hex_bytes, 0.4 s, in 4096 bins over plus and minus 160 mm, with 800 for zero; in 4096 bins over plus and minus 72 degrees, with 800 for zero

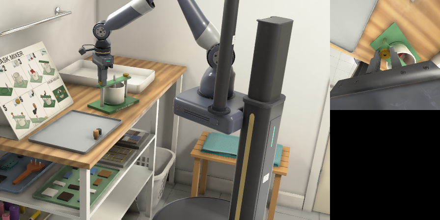R -227 638 1844, 1 100 0, -52 0 85, 25. Base. Camera 769, 2 38 93, 100 -7 0

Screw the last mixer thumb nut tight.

7FB7FB7FD7FC80D9BDA26800800800
